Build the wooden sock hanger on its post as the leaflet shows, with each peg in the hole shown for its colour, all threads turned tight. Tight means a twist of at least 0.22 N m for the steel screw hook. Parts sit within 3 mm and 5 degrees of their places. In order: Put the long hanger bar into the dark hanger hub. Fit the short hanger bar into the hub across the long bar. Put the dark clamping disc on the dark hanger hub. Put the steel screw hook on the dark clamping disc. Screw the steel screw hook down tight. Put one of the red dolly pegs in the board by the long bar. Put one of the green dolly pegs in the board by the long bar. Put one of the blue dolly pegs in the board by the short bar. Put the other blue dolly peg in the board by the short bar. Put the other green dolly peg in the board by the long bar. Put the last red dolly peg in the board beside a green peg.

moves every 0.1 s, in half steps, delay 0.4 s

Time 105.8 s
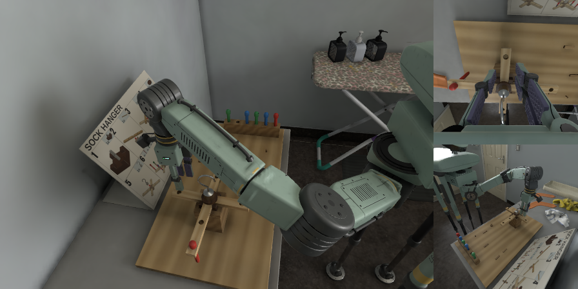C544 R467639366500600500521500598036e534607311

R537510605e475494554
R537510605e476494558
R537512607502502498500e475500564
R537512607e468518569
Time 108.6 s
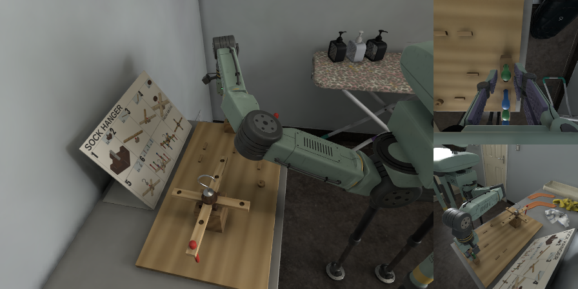C544 R498658459499600500523500597031e516613371

hold
hold
hold
hold
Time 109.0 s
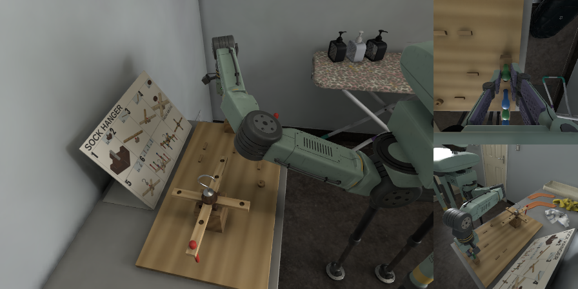C544 R498658459500600500523500597016e516613371

hold
hold
R500478500e507484504
R500454500e513472507
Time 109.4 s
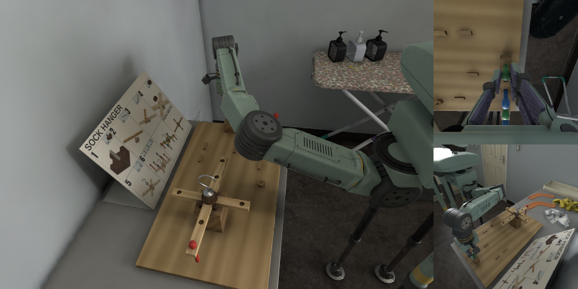C544 R498658459500600500523500597016e516613371

R500426500e518466512
R497412493e520464511
R488422462e514466483
R479442430e506474448
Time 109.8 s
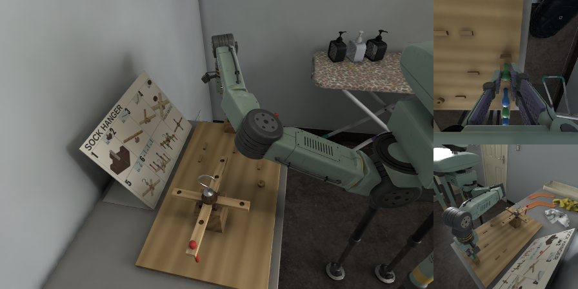C544 R498655459500600500523500597016e517612372

R470466407e501484426
R468478400e500492418
R468484398498500500500e502496418
R468482396e506498421
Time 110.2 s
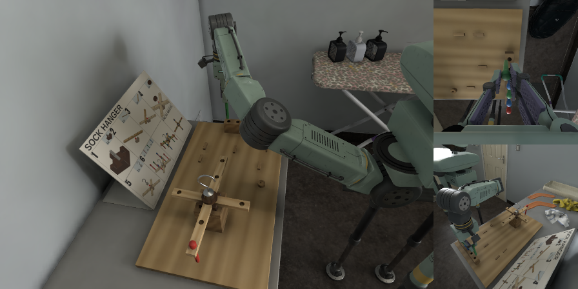C544 R497639454500600500523500597016e520605372

R466484398e509500424
R466484398e513500427
R466484398e516500432
R466482396e517502434
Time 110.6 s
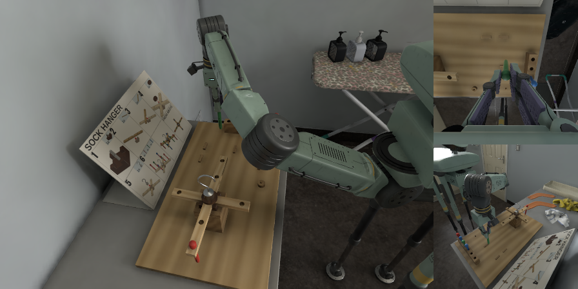C544 R490634433500600500523500597016e520602354

R468482398e518502439
R466482396e522502441
R468482398e520504447
R468482398e521504452
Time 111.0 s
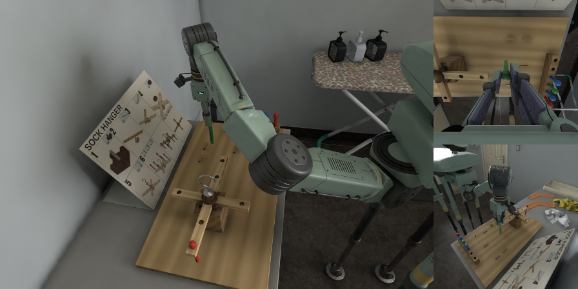C544 R483631411500600500524500597016e523603339

R468484398e520502457
R470484397e522502460
R479486395e527500455
R491488395e535494453
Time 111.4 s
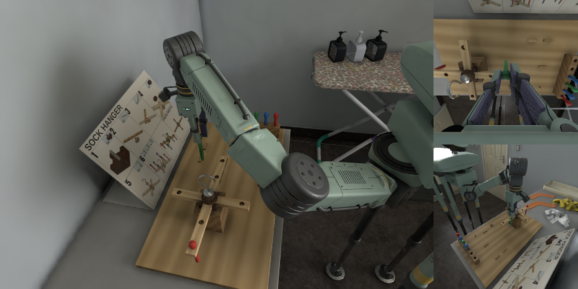C544 R476626386500600501524500597016e528603323

R504490392e545492447
R514492393e550494442
R527498400e553500440
R534508415e550506444
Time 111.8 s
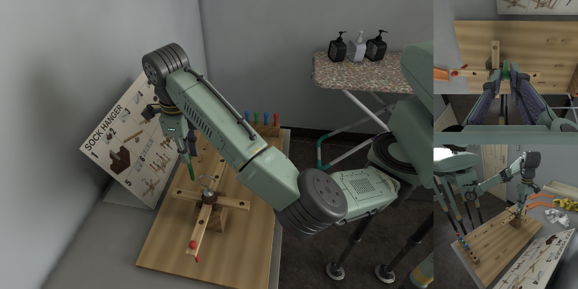C544 R472624367500600500524500597016e532604317

R525522444e535514457
R512530474e516516473
R503524495
R500510500
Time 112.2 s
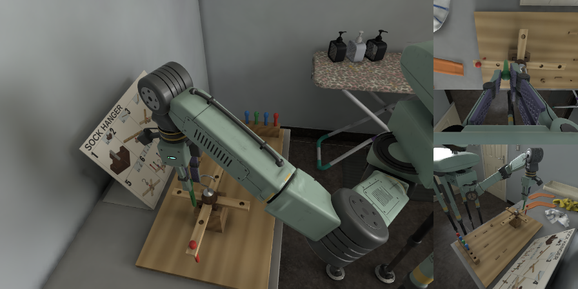C544 R476623346499600500523500597016e542603305

hold
hold
R500508500
R500518500
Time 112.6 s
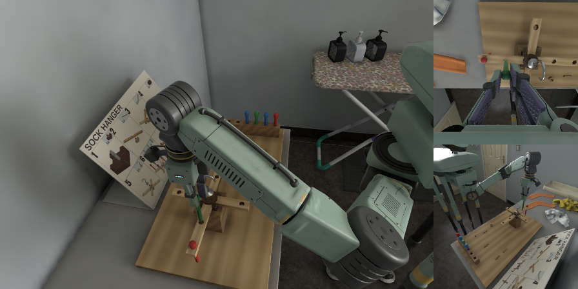C544 R478627340500600500523500597016e547606298

R500526500
R500532500
R500548500e504520484
R498562498e506524481
R498570498e505532479
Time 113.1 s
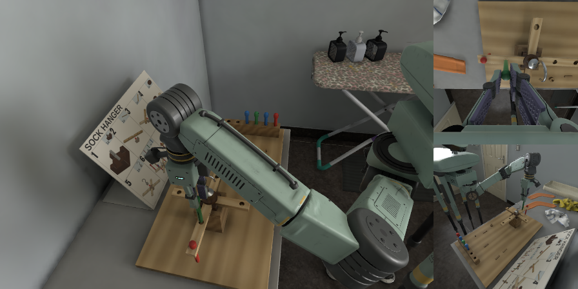C544 R478629340500600500523500597016e547607297

R500568500e503536480
R500554500e504528484
R500538500e502518490
R500518500
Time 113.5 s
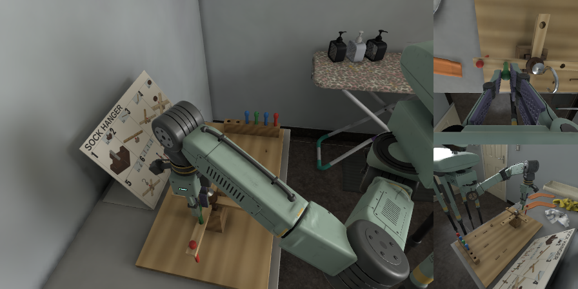C544 R478639340500600499523501597016e548611294

hold
R500500500
hold
R500500500500500500514
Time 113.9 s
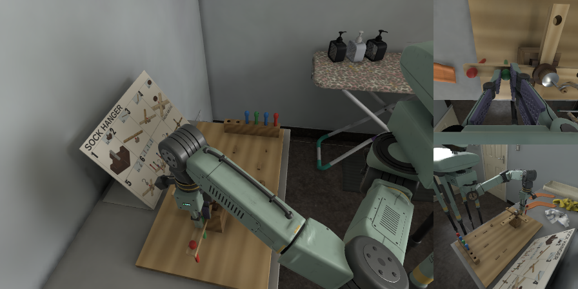C544 R478651340500600500523500597016e548617291

hold
hold
hold
hold
hold
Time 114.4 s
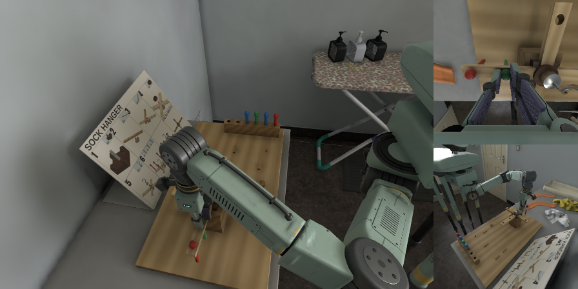C544 R478651340500600500523500597016e548617291

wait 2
R500476500
R502450500
R508422502e502462517
R520410501500500500506e511452517
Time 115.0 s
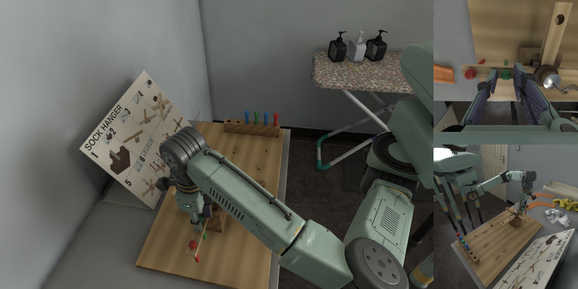C544 R478651340500600500523500597030e548617291

R549418501e528458502
R579442504e547472484
R596474520e551484475
R595498542e542490479
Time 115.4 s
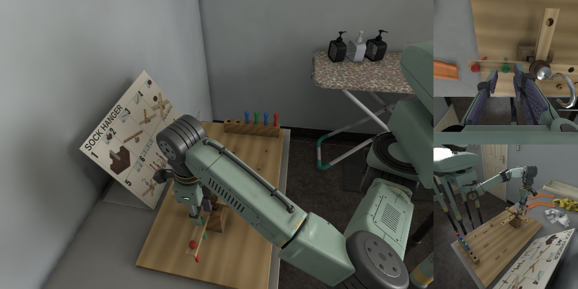C544 R479642340500600500523500597030e548613293

R578512573e517488496
R558518595e492482517
R536520611e470478534
R519520613e457476545
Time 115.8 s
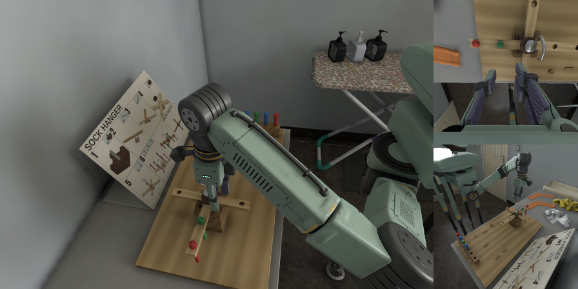C544 R493629342499600500523500597036e557607291

R514520616e436490553
R514520616e425504557
R513522614e420516562
R513522614e422516570
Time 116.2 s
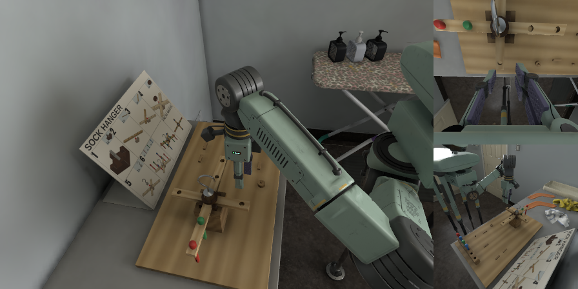C544 R505632360499600499523501597036e557603293

R511520611
R513520614e433514585
R513520614
R512520616
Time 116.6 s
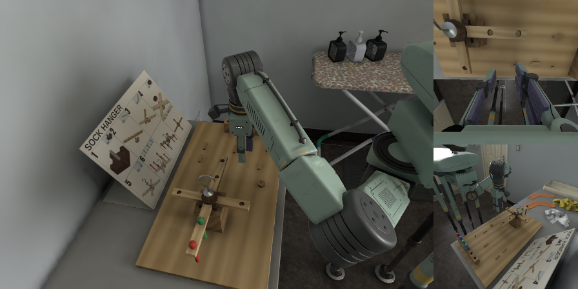C544 R508636384500600499523501597036e542602305

R513518612e450516599
R513518614
R511520613
R513520614e483500603
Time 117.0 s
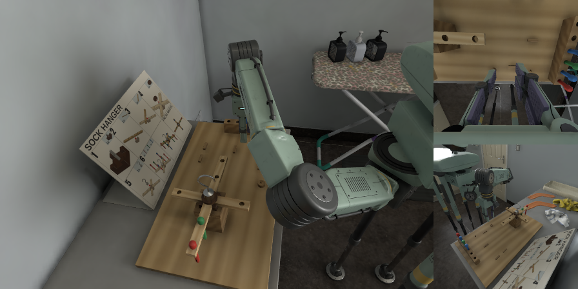C544 R511640408500600499524501597036e528604323

R514520610e491498601
R510520599e498500590
R506522571
R504522544
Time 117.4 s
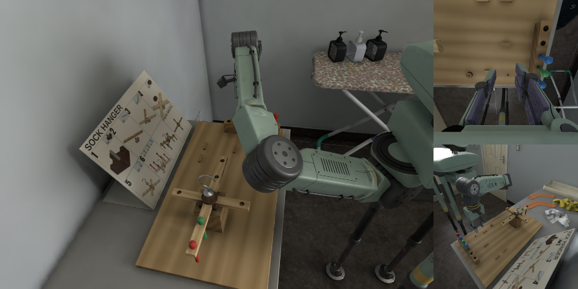C544 R514645435500600499523501597036e519606351

R500514516
hold
hold
R498500500
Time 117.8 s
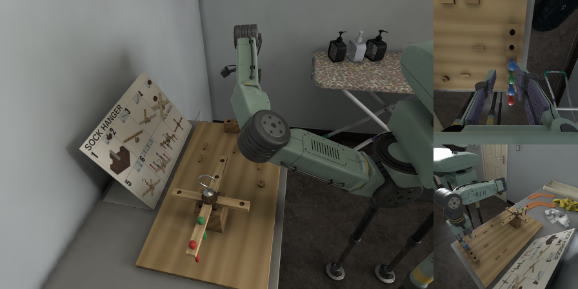C544 R516649452500600499524501597036e518607364

hold
hold
R500516500500500500495
R500532502
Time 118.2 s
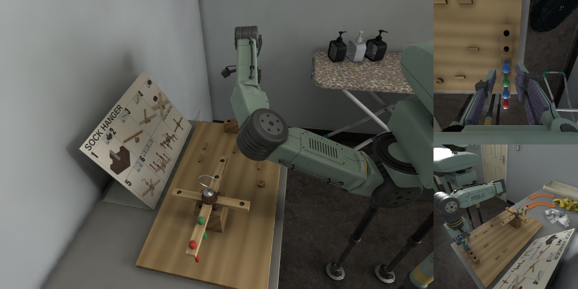C544 R516650454500600500523500597036e518608366

R500538502
R500532500e495510495
R500518498e499502496
R500506500
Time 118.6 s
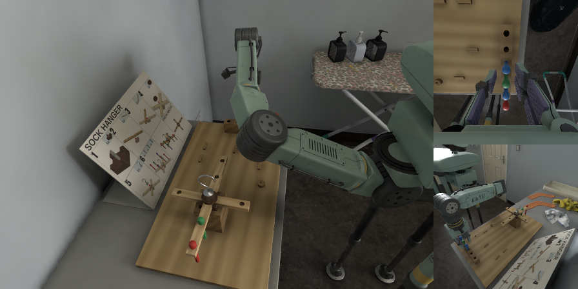C544 R516653454500600500523500597032e517609366

hold
R500500500500500500469
hold
hold
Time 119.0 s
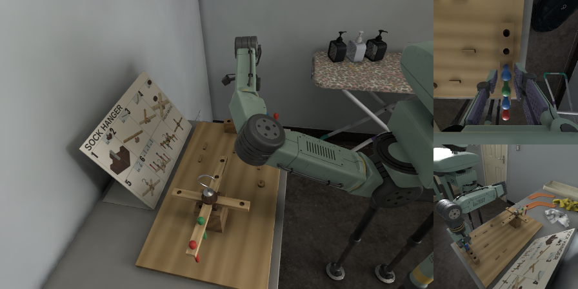C544 R516658455500600500523500597031e516611365

hold
hold
hold
hold
hold
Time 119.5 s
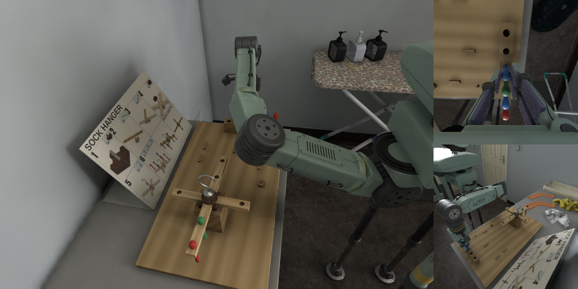C544 R516658454500600500523500597016e516611365

hold
hold
R500478500
R500454500
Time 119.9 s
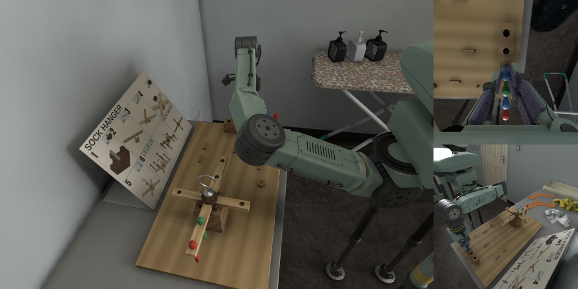C544 R516658454500600500523500597016e516611365

R498426498e515468506
R494416488e518462502
R476430462e513472472
R456458430e505488442
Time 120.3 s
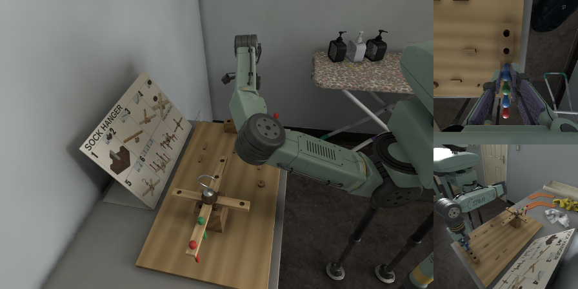C544 R516655454500600500523500597016e517611365

R442474411e501498424
R444478405e503502425
R445480409e506504430
R443478407e507504434
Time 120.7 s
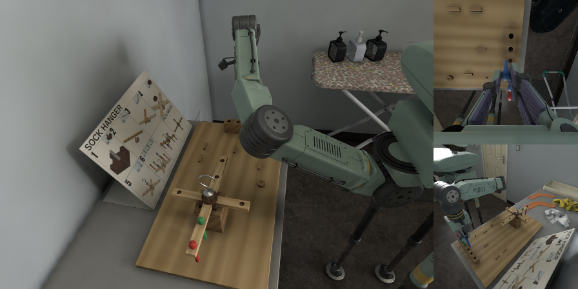C544 R513641449500600500524500597016e519604364

R443478409e508504438
R445478409e511504443
R445480409e513504445
R445480409e513504452
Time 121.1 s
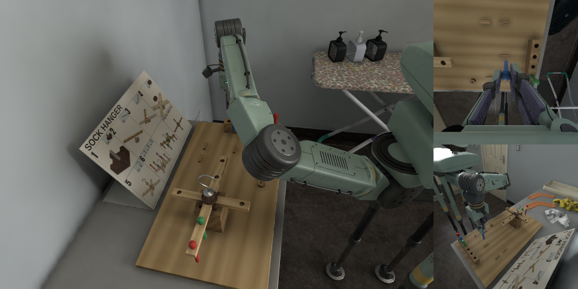C544 R501636430500600500523500597016e520604348

R445482409e512504458
R443486409e513504460
R443488409e513504462
R445492409e512506466
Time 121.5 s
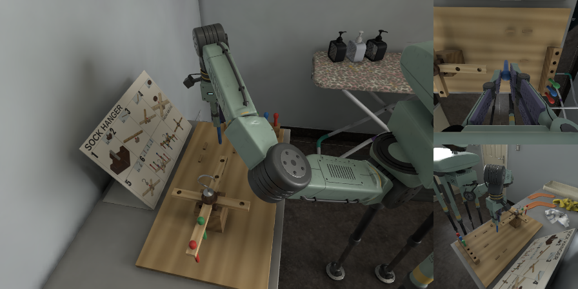C544 R488631408500600500524500597016e523606333

R443494409e511506470
R443498407e512502474
R445498409e513498478
R451500419e512496484
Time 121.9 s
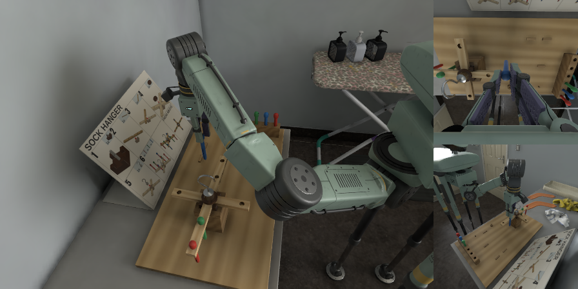C544 R477628391500600500524500597016e525607327

R461500438e506496491
R473500457e503496495
R486500478
hold
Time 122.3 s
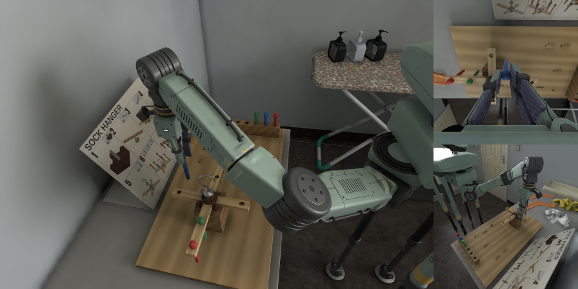C544 R466627372501600500523499597016e528607321

hold
hold
R500508500
R500518500
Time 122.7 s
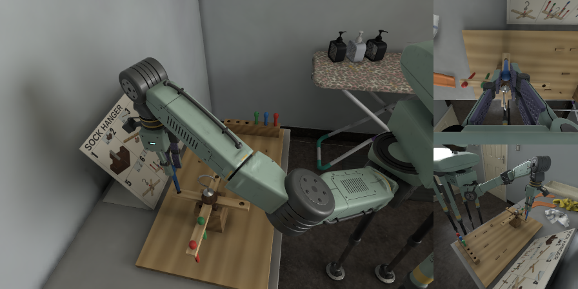C544 R461627364500600500523500597016e528607319

R498526500
R500532500
R500548502
R500564502e501530476
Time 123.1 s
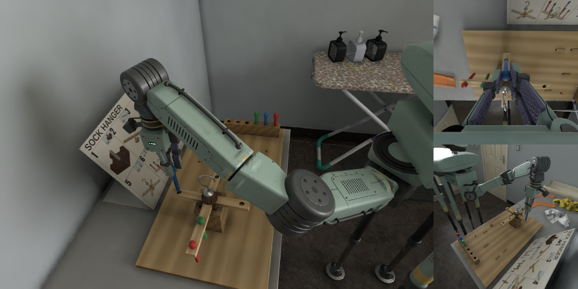C544 R461629364500600500523500597016e528608319

R500572500e502532474
R500570500e501532476
R500552500
R500536500
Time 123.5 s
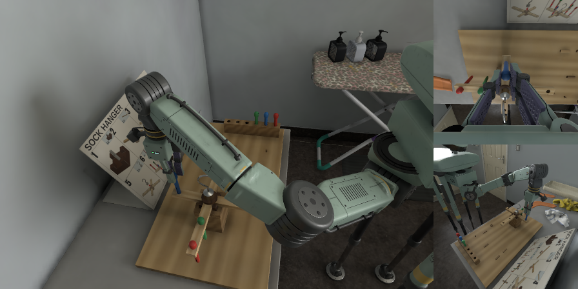C544 R461637364500600500523500597016e528611316

R500520500
hold
hold
R500500500500500500514
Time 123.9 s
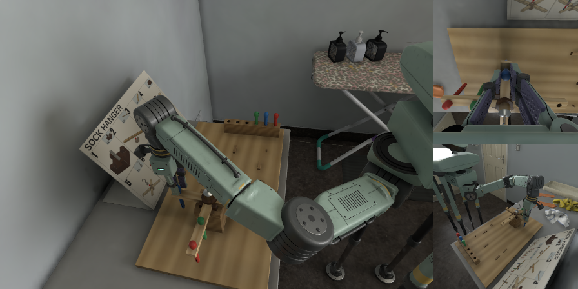C544 R461651364500600500523500597016e528619311

hold
hold
hold
hold
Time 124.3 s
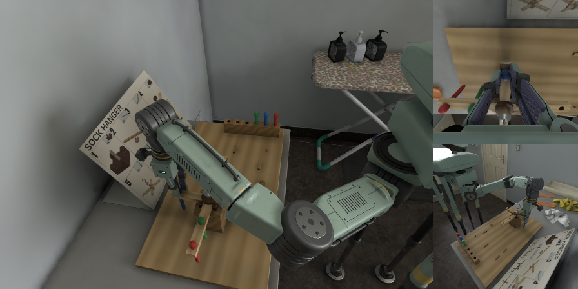C544 R461651364500600500523500597016e528619311

hold
R500478500
R503456503500500500506
R518438521e504464517
R534440541e504462519
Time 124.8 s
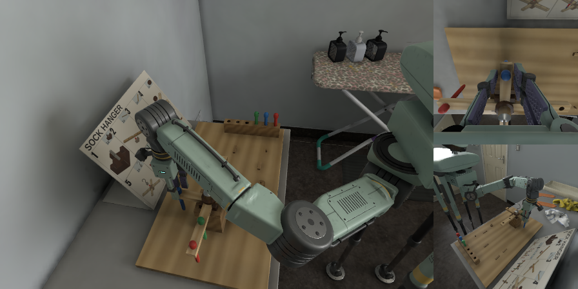C544 R461652364500600500523500597030e528619311

R554464562e503474515
R565494576e500490508
R569508584e498494510
R569510584e494494515
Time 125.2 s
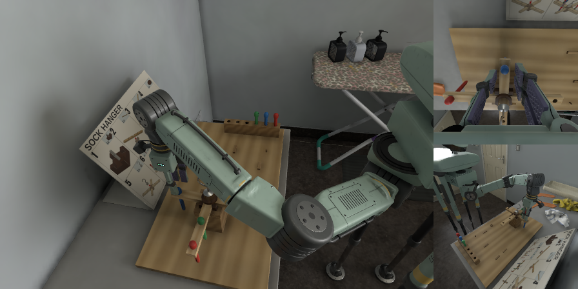C544 R463642367500600500523500597036e529613314

R573512584e491494521
R573510584e487492528
R571510584e488488532
R571510584e488488536
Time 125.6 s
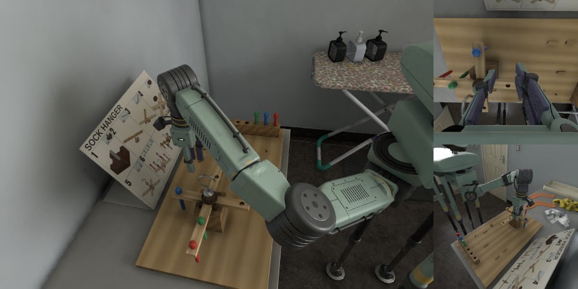C544 R477640383499600500523501597036e528611316

R571510584e486488542
R571510584e485486548
R571510584e486486552
R569510582
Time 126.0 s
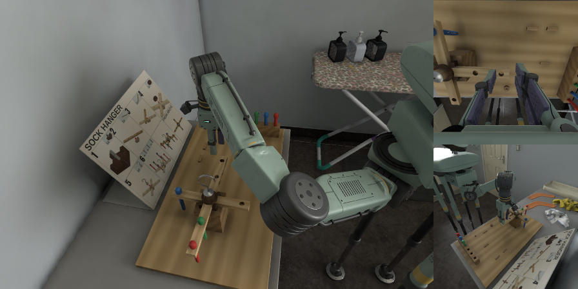C544 R490642398499600499523501597036e527609321

R571510584e474510568
R571510584e475512574
R571510584e485500575
R569510582e491494576
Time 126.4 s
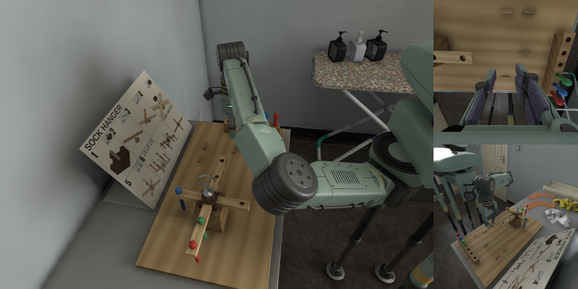C544 R505644416499600499523501597036e524606331

R568508579e485514583
R560510571e488518579
R545516553
R526518531
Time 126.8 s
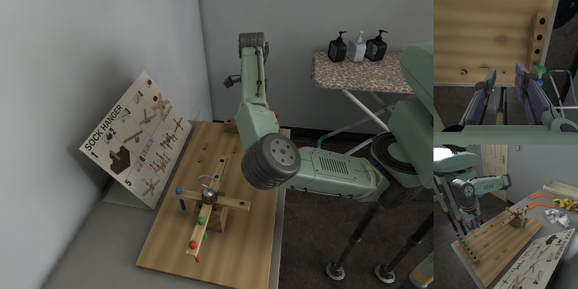C544 R522647436500600499523501597036e519606351

R510512510
R502506502
hold
hold
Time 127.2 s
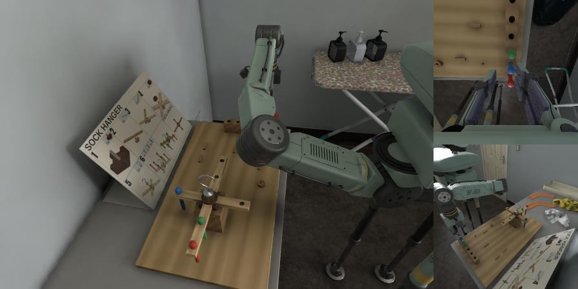C544 R532649449500600499523501597036e517608362

R500516500500502500495
R500532502
R500538502
R500532500e495510495
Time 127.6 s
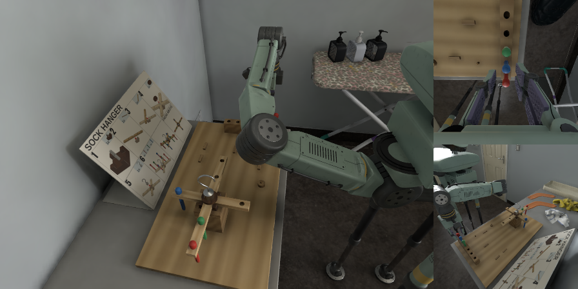C544 R533651450500600500523500597036e517609363

R500518500
hold
R500500500
R500500500500500500469
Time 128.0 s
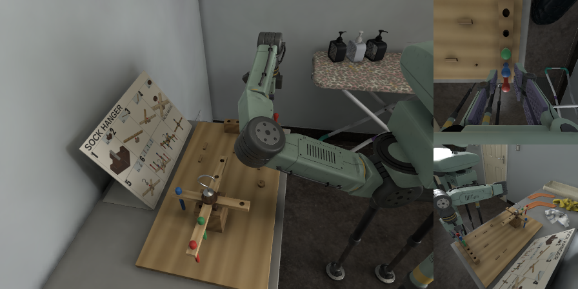C544 R533656450500600500524500597031e516612364

hold
hold
hold
hold
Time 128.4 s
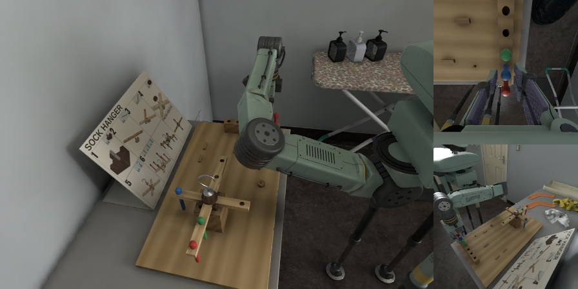C544 R533658450500600500524500597031e516612363

hold
hold
hold
hold
